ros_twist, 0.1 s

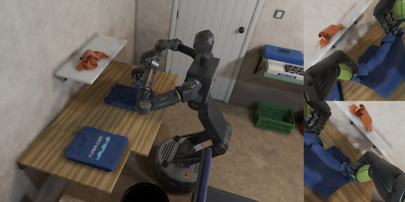R 459 -25 282, 9 3 -100, 94 33 10, 1, tips 15 36 124, 21 52 126, 3 51 126, -13 47 122, -27 49 109. L 435 160 282, 10 -2 -100, -98 17 -10, 0, tips 16 -35 125, 22 -51 126, 3 -50 127, -13 -47 122, -27 -49 109. Base. Camera -156 1484 1327, 25 -72 -65, -92 -39 7

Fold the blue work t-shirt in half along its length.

right_twist: {linear: {x: 0.036, y: 0.000, z: -0.021}, angular: {x: -0.04, y: 0.07, z: 0.00}}
right_gripper: {position: 0.000}
right_thumb: {thumb_x: 0.000, thumb_y: 0.000, thumb_z: 0.000}
right_index: {index_x: 0.000, index_y: 0.000, index_z: 0.000}
right_middle: {middle_x: 0.000, middle_y: 0.000, middle_z: 0.000}
right_ring: {ring_x: 0.000, ring_y: 0.000, ring_z: 0.000}
right_little: {little_x: 0.000, little_y: 0.000, little_z: 0.000}
left_twist: {linear: {x: 0.035, y: 0.001, z: -0.022}, angular: {x: 0.03, y: 0.12, z: 0.00}}
left_gripper: {position: 0.000}
left_thumb: {thumb_x: 0.000, thumb_y: 0.000, thumb_z: 0.000}
left_index: {index_x: 0.000, index_y: 0.000, index_z: 0.000}
left_middle: {middle_x: 0.000, middle_y: 0.000, middle_z: 0.000}
left_ring: {ring_x: 0.000, ring_y: 0.000, ring_z: 0.000}
left_little: {little_x: 0.000, little_y: 0.000, little_z: 0.000}
cmd_vel: {linear: {x: 0.000, y: 0.000}, angular: {z: 0.00}}
